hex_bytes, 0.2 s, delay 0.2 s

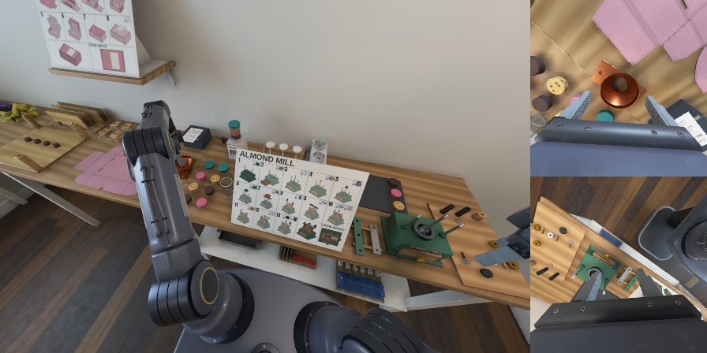R 474 377 117, 0 100 1, -91 1 -42, 66. L -398 567 605, 0 100 -1, -45 1 89, 100. Base. Camera 657, 0 76 65, 100 0 0

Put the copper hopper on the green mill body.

8038067FD800800800677804803802800800800184800800800
